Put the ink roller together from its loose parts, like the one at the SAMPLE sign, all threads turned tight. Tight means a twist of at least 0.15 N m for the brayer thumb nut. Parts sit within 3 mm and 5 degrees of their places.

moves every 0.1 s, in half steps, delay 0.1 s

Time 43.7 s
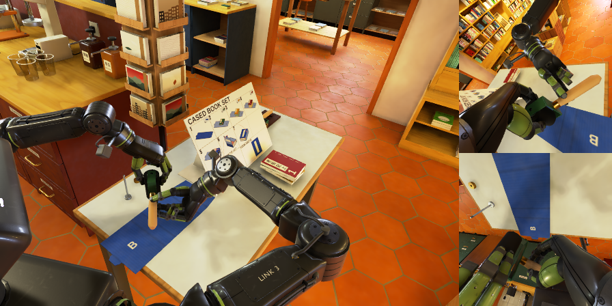C537 R463647386402499482500600494015t516531624i524559625m507561625r490543556l478541551e553614330 L457642403501600498402501482033t515479624i524431626m506432625r490457556l478458551e362608385

B524545479
B522541481
B518534484
B515528487
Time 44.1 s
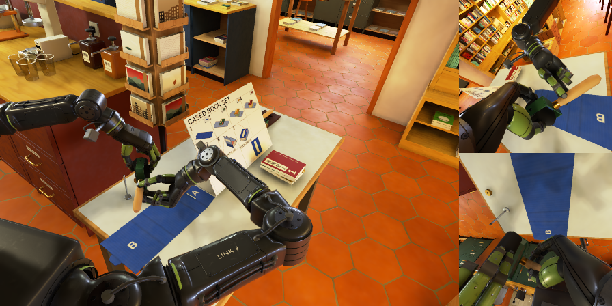C537 R453647398401499488499600494015t516531624i524559625m507561625r490543556l478541551e539614337 L447642416501600498401501488033t515479624i524431626m506432625r490457556l478458551e351608404

B511521490
B507514493
hold
hold
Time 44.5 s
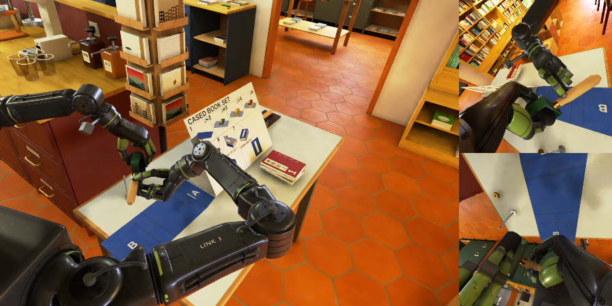C537 R448647404400499491499600494015t516531624i524559625m507561625r490543556l478541551e532614340 L444642421501600498400501491033t515479624i524431626m506432625r490457556l478458551e346608414

hold
hold
hold
hold
